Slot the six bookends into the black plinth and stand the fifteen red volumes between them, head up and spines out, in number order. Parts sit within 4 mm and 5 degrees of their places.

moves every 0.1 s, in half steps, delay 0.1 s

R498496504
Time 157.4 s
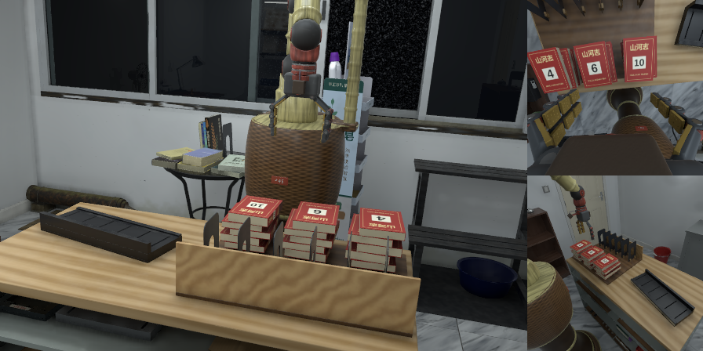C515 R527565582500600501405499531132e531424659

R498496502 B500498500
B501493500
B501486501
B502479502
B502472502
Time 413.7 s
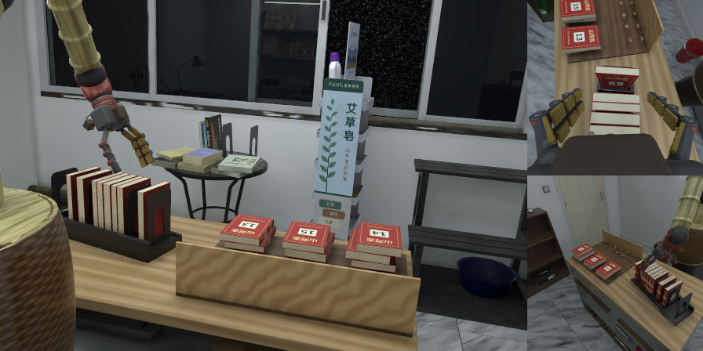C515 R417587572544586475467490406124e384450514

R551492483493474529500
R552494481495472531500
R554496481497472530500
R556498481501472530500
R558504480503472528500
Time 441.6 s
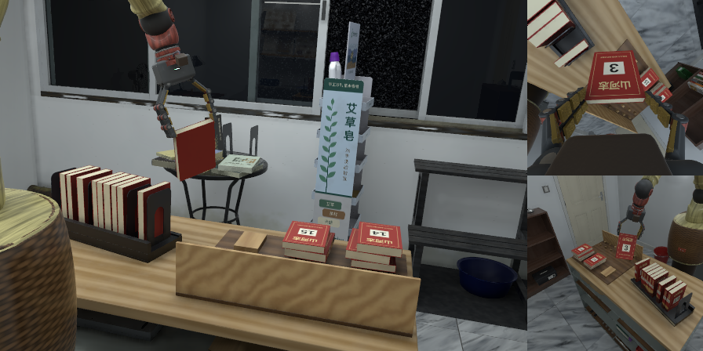C515 R453554563537593492576474559113e396427486

R407466495477470486500
R409480495477472486500
R413492496479472486500
R423506495481476488500
R435514496483480490500
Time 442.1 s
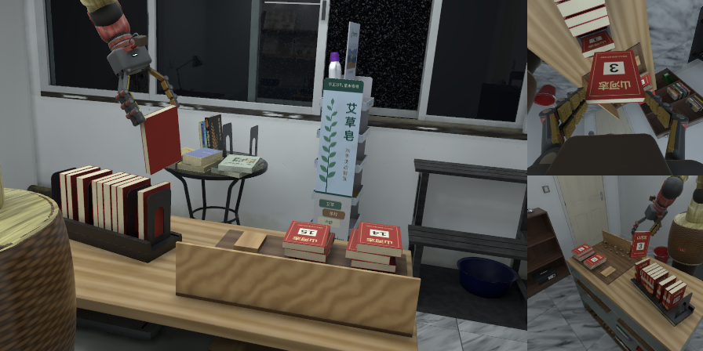C515 R430549562552584486555479581113e384426488

R451518495487484493500
R467516495491488495500
R484510496496494498500
R494506497
hold
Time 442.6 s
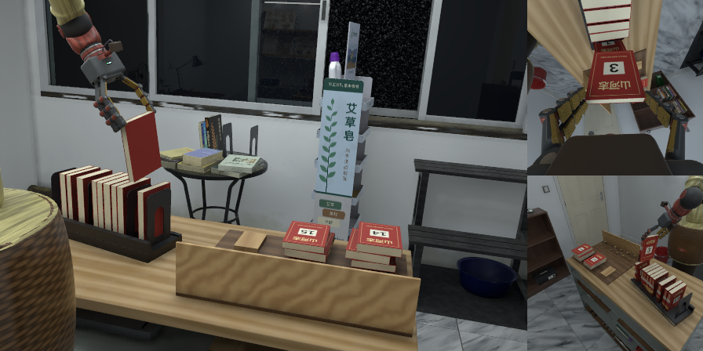C515 R420553562558580485545484588113e379428491

hold
hold
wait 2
R504496496
R506496495
hold
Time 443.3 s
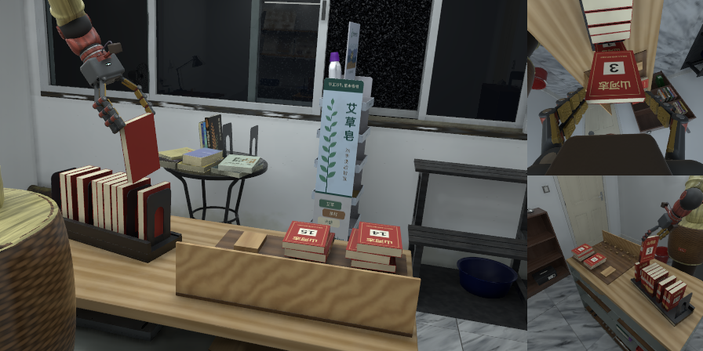C515 R420553562557580485545484588113e379428491

hold
hold
hold
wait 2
R502502498
R502508498
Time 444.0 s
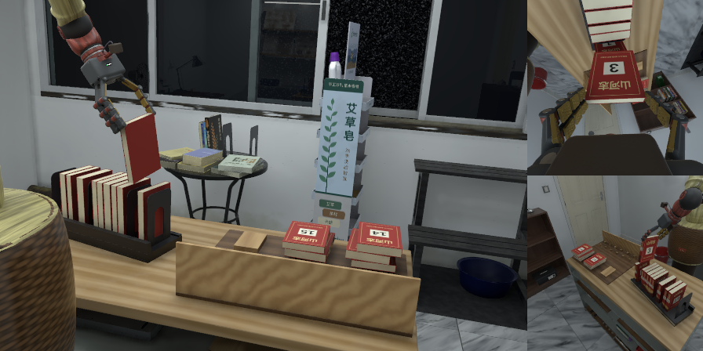C515 R420554562557581485545484588113e379428491

R500520500498500500500
R498532502
R496552502498498502500
R498566502498498502500
R498578500
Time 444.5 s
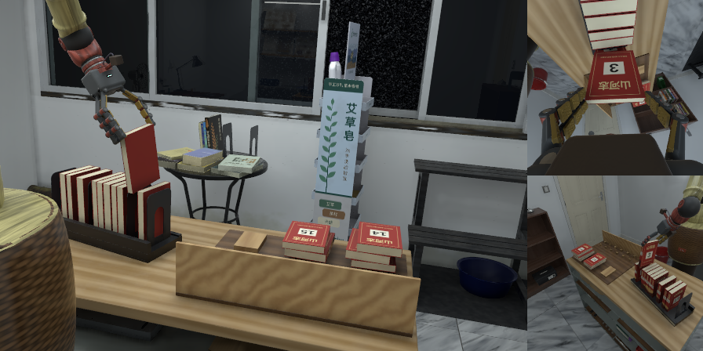C515 R420565563557581484545486588113e379434499

R496582500
R494586501
R492584499
R494578501
R496568500
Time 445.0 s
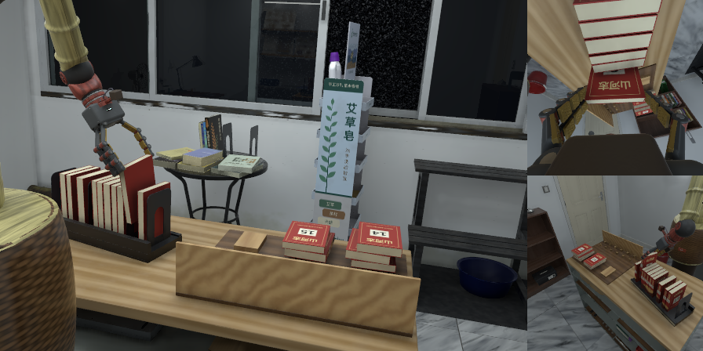C515 R418585564557581483545486588113e379443509

R498552500
R500540496
R500524498
R500516496
R500508498
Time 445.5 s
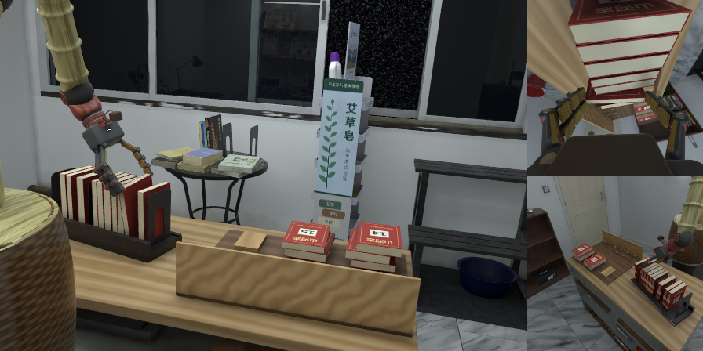C515 R418597564557581484545486588113e378451516

R502504498
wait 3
R502498496500500500511
R502496496
hold
hold
R502496498
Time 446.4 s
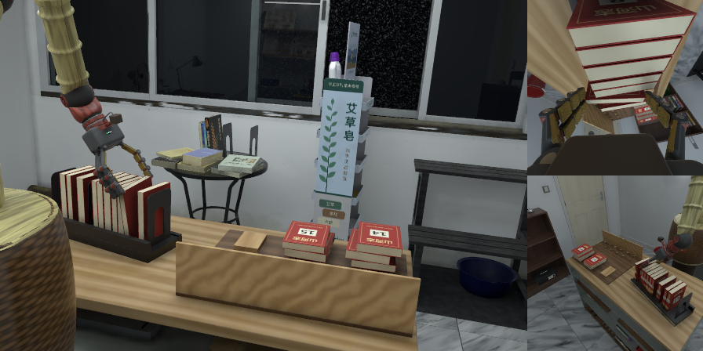C515 R418598564556581484545487588113e378453517

hold
hold
hold
hold
hold
